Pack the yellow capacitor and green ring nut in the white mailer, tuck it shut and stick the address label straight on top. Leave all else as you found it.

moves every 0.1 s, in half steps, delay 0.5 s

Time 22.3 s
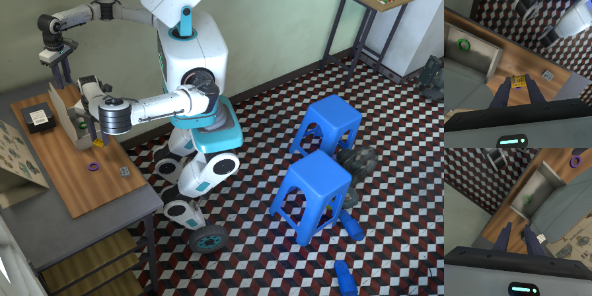C547 R359753571500600500448500415036e397701632 L406774519500600500593499463040e438684458

L477582521e485544540
L491584504
L498570500
L500548498500500500500
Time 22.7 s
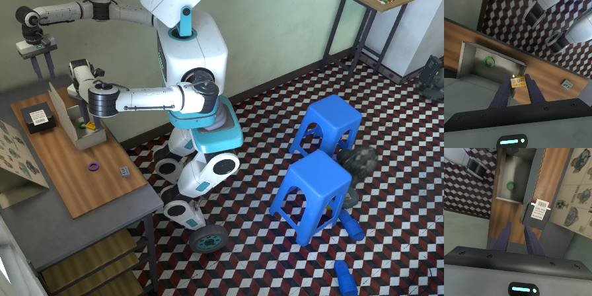C547 R346748571501600500421501439036e396697624 L393775538501600500592499460040e429689478

L500526498500500500513
L498510498
hold
hold
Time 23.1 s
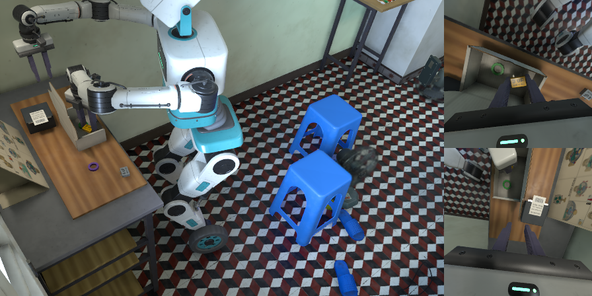C547 R345748571500600500419500441036e396697624 L389790543500600500592500460040e427698484

hold
hold
L500480500
L500456500
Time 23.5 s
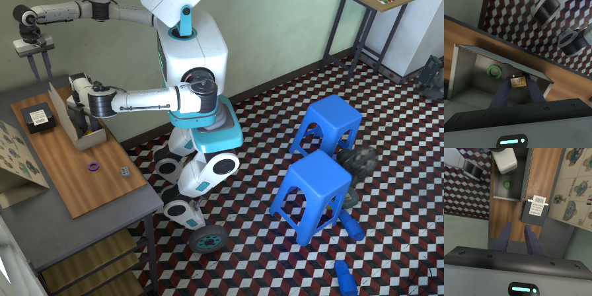C547 R345748571500600500420500441036e396697624 L389795543500600500592500460053e427700484

L500426500
L503408497500498500483
L511406486500490500500
L523414472500478498500
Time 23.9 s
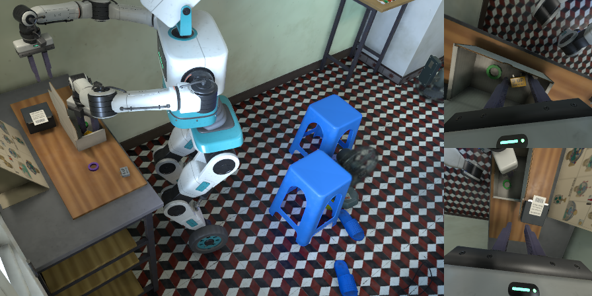C547 R345748571500600500420500441036e396697624 L389794543500600500592500460053e427699484

L537428455498464498500
L546440441498452498500
L544448434500444498500e541450436
L529452435500440500500e542456442
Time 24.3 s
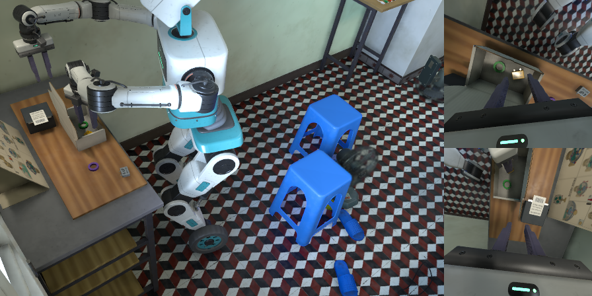C547 R345748571500600500420500441036e396697624 L390776542499600501593501463041e429689479

L499454440498438498500e531470462
R500500498 L467456447498438498500
R509502486 L444462456500440498500
R519502470 L436466465500446500500
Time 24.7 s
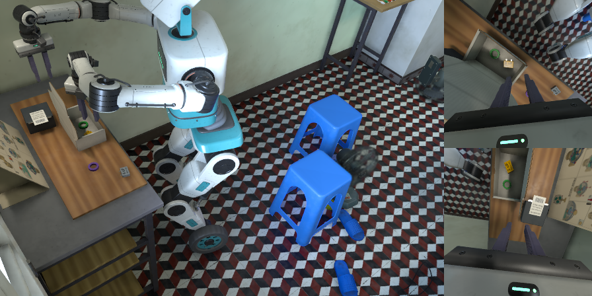C547 R345748571500600500420500441036e396697624 L399762530499600500600501496036e436678466

R525502463 L451476474498462500500
R525502465 L469486485498478500500
R515502479 L485494493500490500500
R506500493
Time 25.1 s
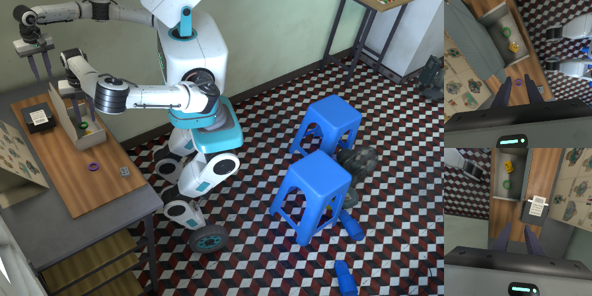C547 R345748570500600500420500441036e396698623 L393752518500600501591500541036e441673461

L500502500500500502500
hold
R500500500
R500504500 L498502500
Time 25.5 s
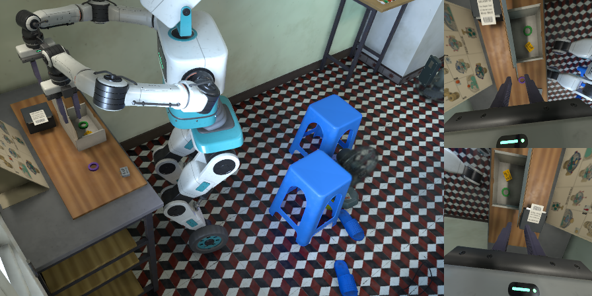C547 R350749563500600500420500441036e395698621 L386748514501600500581499559036e440672463

R500520500 L500518500
R500538500 L500538502
R500552500 L500554500
R500556502 L500556500
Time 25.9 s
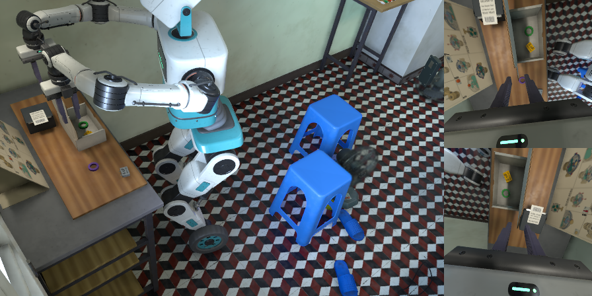C547 R350749563500600500420500441036e395698621 L386749514500600500581500559036e440672463

R500544500500502502500 L500544500
R500528500 L500528500
R500512500500500500500 L500512500
hold
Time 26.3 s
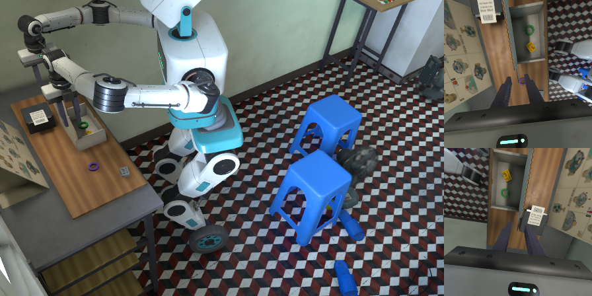C547 R350756563500600500419500441036e396702621 L386756514500600500581500559036e439676463

L500500500
R500500500500500500464 L500500500500500500464
hold
hold
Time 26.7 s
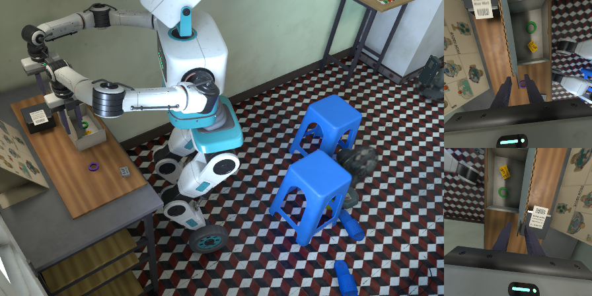C547 R350763563500600500419500441036e396705622 L386763514500600500581500559036e437679462

hold
hold
hold
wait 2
R502500500500508500500 L503500503500490500500
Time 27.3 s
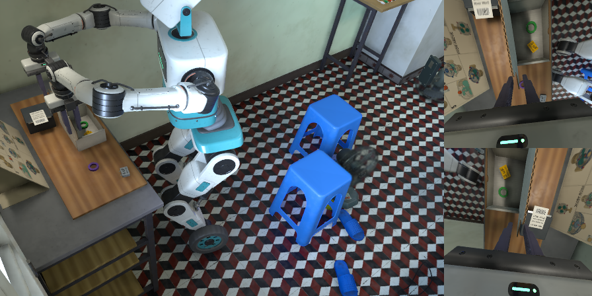C547 R350763563500600500419500441009e396705622 L386763514500600500581500559005e437679462

R505500503500522500500 L505500505500478500500e501490504
R511500505500538500500 L508500510500462500500
R515500506500554500500 L511500513500446500500
R521500505500566500500 L512500519500434500500
R524500503500574500500 L510500521500426500500
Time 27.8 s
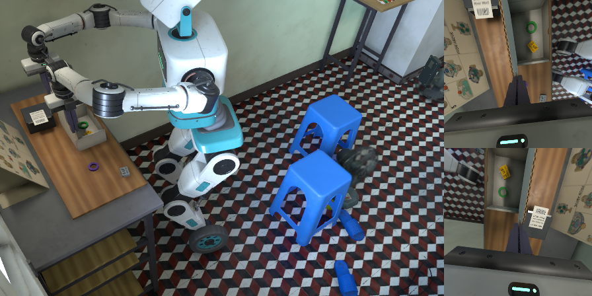C547 R350763563500600500418500443002e396705623 L386763515500600500579500561001e438679462

R525500500500578500500 L507500524500422500500
R524500495500578500500 L504500526500420500500e494482525
R524500493498578500500 L502500525500422502500e496478528
R524500493498574502500 L500502525499426504500e495478530
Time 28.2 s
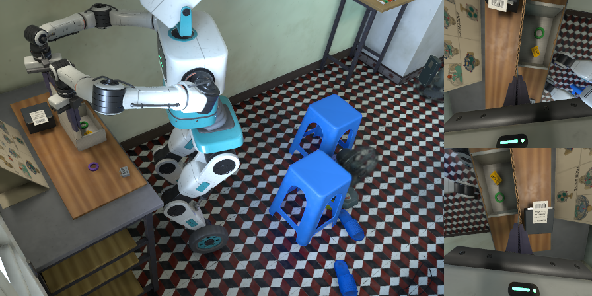C547 R353763565500600500402500478002e396706626 L388763517500600500551500586001e438676464

R522502493495568505500 L500502525498432508500
R522504493490562508500 L500504525495438511500
R521508497485552513500 L503508523492450517500
R521510499481540518500 L506510520489460522500
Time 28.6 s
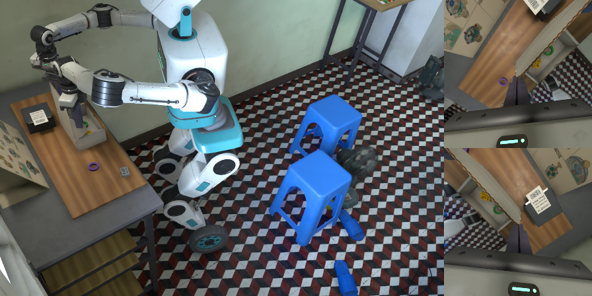C547 R358763564499600499407500536002e397708628 L389763522499600499494501600001e437672468

R518512502479528522500 L510512519486472526500
R515514506478516524500 L511514515485484527500
R515518507478508526500 L513516513483492529500
R514520509479502528500 L516518512479498528500
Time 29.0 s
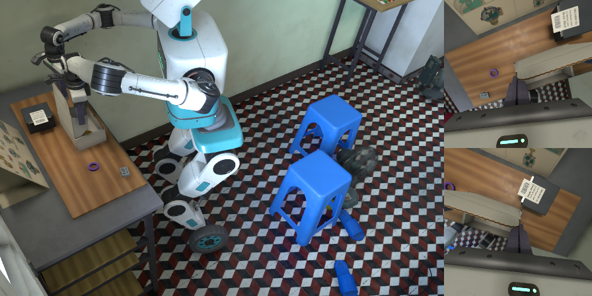C547 R363764563492599494432499574002e399711635 L390764527492599494451501587001e436667476

R512520509481500529500 L514520511480500526500e499494574
R510518509482500525500 L510518509484500523500e490516553
R507510504491500514500 L507512506491500514500e480534508
Le473548465
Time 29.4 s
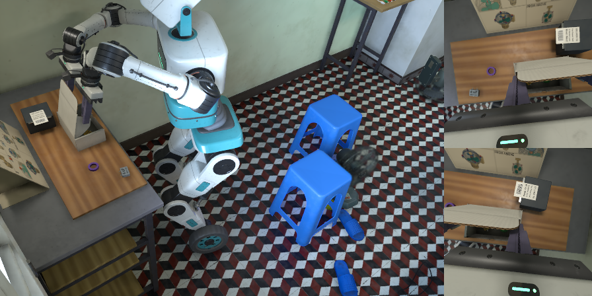C547 R367767564473594480444501583002e405716649 L392767530472594480438499579001e437659489

Le473558447
Le475562447
Le478566452
R500502500500500500500 Le482572455
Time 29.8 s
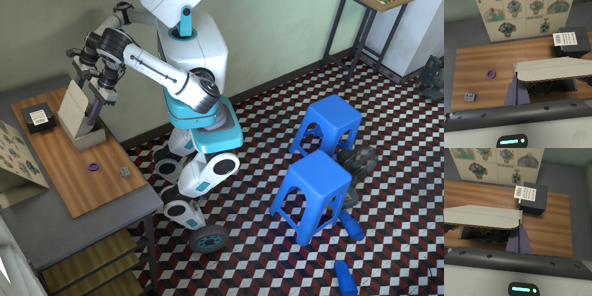C547 R369770566457585469443502582002e413720660 L394770532457585469439498579001e436661500

L498502500500500500512e486570464
R502506500496500507500 L500506500497500505500e491544496
R504508501493500511500 L502510502493500511500e494518519
R503506503494500509500 L502506502494500509500
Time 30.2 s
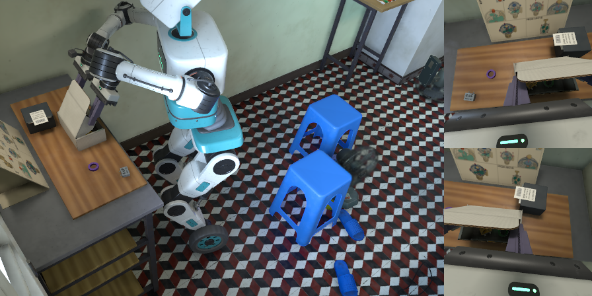C547 R369770566457585469443502582002e413720661 L395770532457585469439498579001e430674489

hold
hold
hold
hold
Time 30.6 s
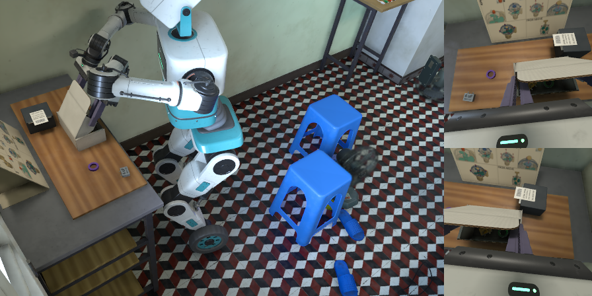C547 R370771566454582466443502582002e415721663 L395771532454582466439498579013e428683487

L507488504
L517474508
L526462512504500499500
L533458510513498499500
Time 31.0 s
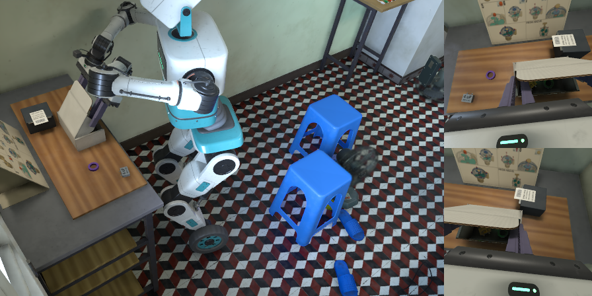C547 R370771566453581465443502582002e416721663 L395771532452581465439498579013e428683488

L535470490535496500500
L533488471559494501516
L528496465569492502500
L522494474572492500500
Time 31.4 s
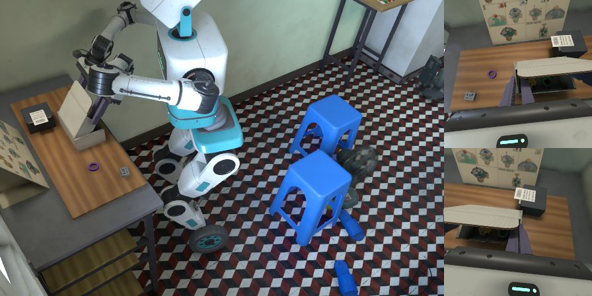C547 R370771566453581465443502582002e416721663 L398766534453581466439497579013e429681488

L510492490572492500500e613556347
L498488502574490501500
L492486508574490501500
L490484510574492501500e617566430
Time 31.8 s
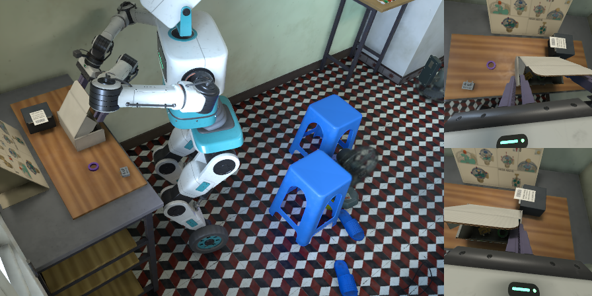C547 R370771566452581465443502582002e416721663 L405762530452588497436468569016e438682459

L490482510574492501500e606552448
L488480508575492503500e592546466
L488478506575492503500
L489476504575492503500
